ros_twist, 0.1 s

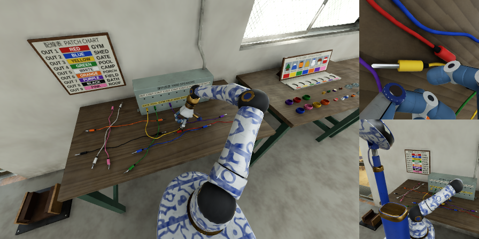R 541 -42 27, -6 36 -93, -17 92 37, 27, tips 0 28 102, 16 9 133, -16 9 133. Base. Camera 15 128 705, 63 -19 -75, -29 -96 0

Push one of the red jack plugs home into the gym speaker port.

twist: {linear: {x: -0.067, y: 0.081, z: 0.041}, angular: {x: -0.01, y: -0.01, z: -0.04}}
gripper: {position: 0.027}
thumb: {thumb_x: 0.000, thumb_y: 0.000, thumb_z: -0.011}
index: {index_x: 0.000, index_y: 0.000, index_z: 0.000}
middle: {middle_x: 0.000, middle_y: 0.000, middle_z: 0.000}
cmd_vel: {linear: {x: 0.000, y: 0.000}, angular: {z: 0.00}}
